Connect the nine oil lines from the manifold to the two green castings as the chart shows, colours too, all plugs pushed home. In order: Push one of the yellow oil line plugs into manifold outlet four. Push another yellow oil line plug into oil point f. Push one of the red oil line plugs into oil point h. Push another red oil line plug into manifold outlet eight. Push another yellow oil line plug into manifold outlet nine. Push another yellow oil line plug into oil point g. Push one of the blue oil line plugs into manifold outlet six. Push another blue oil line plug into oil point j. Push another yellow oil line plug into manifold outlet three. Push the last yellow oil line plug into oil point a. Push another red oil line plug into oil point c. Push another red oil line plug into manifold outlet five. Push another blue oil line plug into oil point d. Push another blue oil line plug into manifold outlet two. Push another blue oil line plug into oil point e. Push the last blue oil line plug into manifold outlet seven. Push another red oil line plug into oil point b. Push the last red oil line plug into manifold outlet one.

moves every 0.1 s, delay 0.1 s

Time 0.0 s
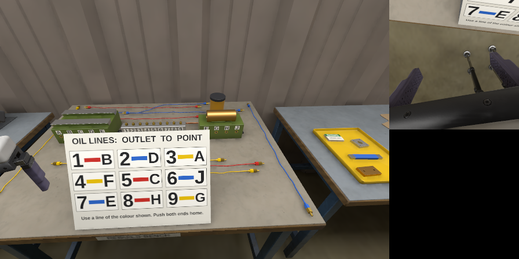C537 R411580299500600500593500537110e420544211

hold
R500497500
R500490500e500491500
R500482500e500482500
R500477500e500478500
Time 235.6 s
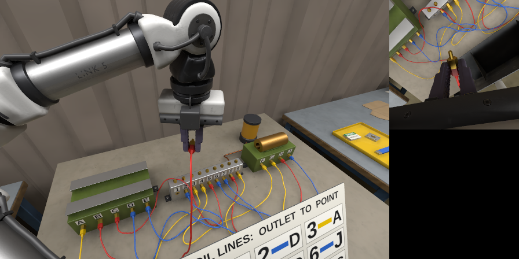C537 R504569313500600502600500498014e426534274

R500548486499491499500e487526503
R496553500500491499500e487532509
R493553510500491500500
R491551516500491500500
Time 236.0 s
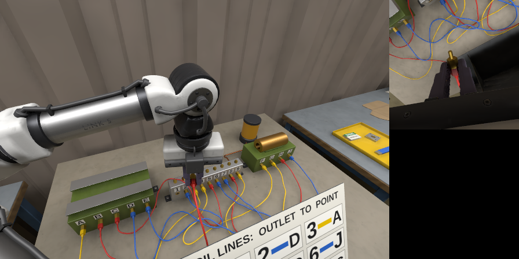C537 R503591312500600501599500512014e421545275

R490549519500490500500
R489549521501490500500
R489550521501491500500e496517504
R489550519501491500500e496518504
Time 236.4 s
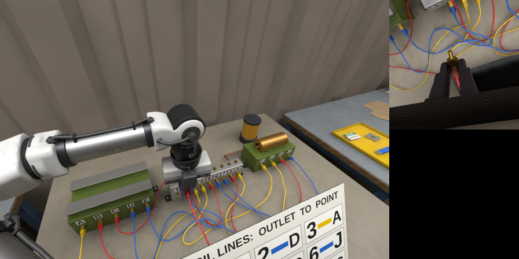C537 R498616321499600501596500528014e419553278

R489550519501491500500e497520506
R489551519501493500500e497523507
R489549518500495500500e498524508
R490543516e499521507
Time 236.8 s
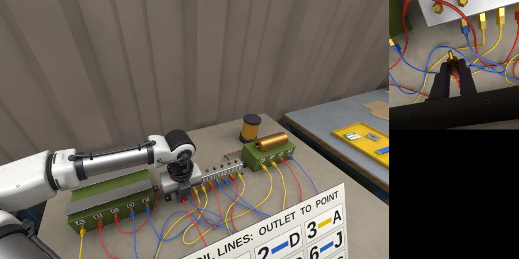C537 R494635328500600500593500536014e418563281

R492534514501499500500
R496520509
R499507504
R499501501
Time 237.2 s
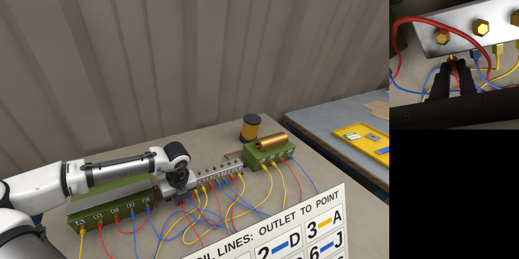C537 R492644332500600501593500537014e418568283

hold
R500500500
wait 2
R501500503
R501500505
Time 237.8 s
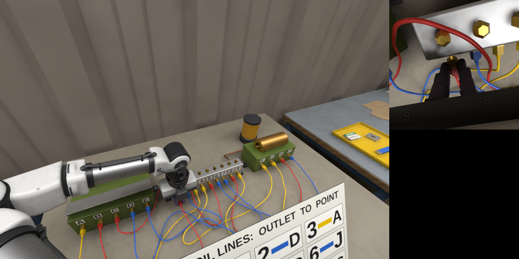C537 R492644333500600501593500537014e418568283

R499500507
R497500509
R497500509
R496499510
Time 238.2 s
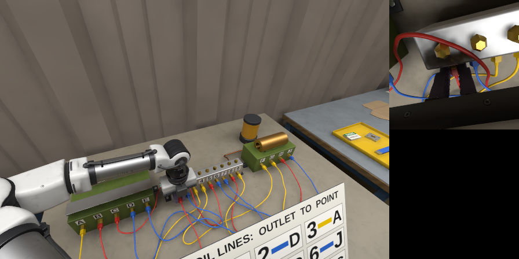C537 R491644336500600501593500537014e418569284

R496500511
R496500511
hold
R498500505
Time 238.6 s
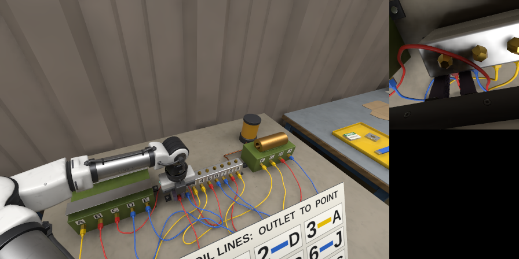C537 R490644338500600500593500537014e419569285

R500500501
R501500498
R501499497
hold
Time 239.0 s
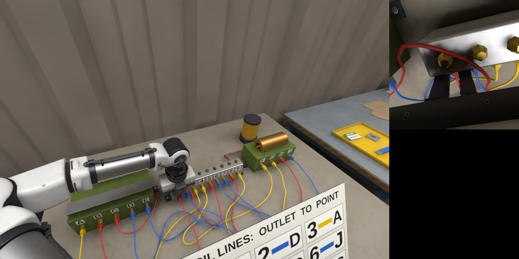C537 R491644337500600502593500537014e418569284

hold
R501499498
R501499499499501500510
R500499499499501500508
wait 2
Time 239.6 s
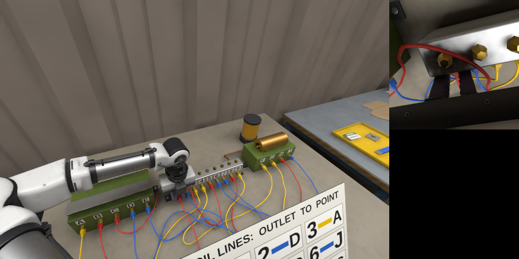C537 R490644337499600501593500537019e418569284

R501498500
R501489499e501490499
R501477498
R501463496
